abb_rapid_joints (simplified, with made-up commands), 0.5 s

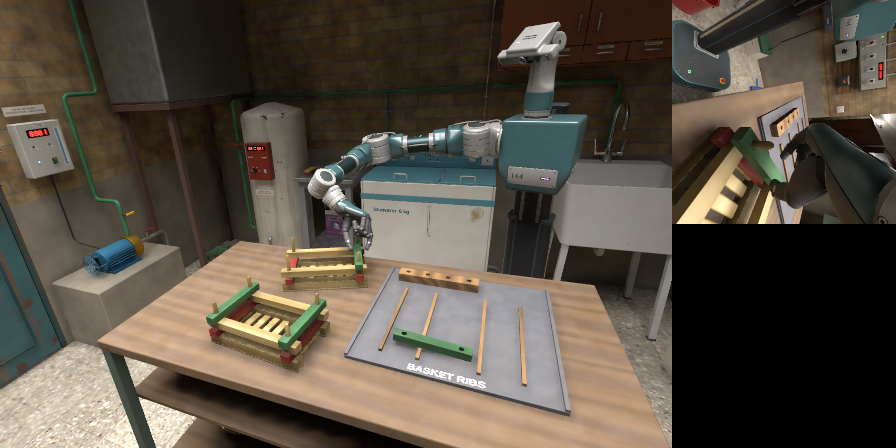R joints 75 72 -84 77 138 -80 -143, 519 -337 960, 47 35 -81, -60 80 0, 19, tips 15 23 125, 16 70 126, 7 44 67, -10 41 61, -21 38 55. Torso joints 707. Base. Camera 1298 237 1427, -71 -60 -38, -62 78 -6
MoveAbsJ [75.3,72.0,-83.7,76.6,137.5,-80.4,-143.4], v10, fine, tool0;
g_MoveTo 19.4;
Set_thumb [15.2,22.9,124.5];
Set_index [15.7,70.3,125.7];
Set_middle [6.6,44.1,67.4];
Set_ring [-9.8,41.1,60.6];
Set_little [-20.7,38.0,55.1];
Set_torso [706.8];
Set_base [0.0,0.0,0.0];

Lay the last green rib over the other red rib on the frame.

MoveAbsJ [78.0,78.1,-87.8,100.9,131.0,-51.0,-117.5], v200, fine, tool0;
g_MoveTo 21.6;
Set_thumb [15.3,21.2,124.5];
Set_index [14.7,72.3,125.7];
Set_middle [6.6,44.0,74.5];
Set_ring [-9.8,40.4,65.7];
Set_little [-21.1,39.0,59.0];
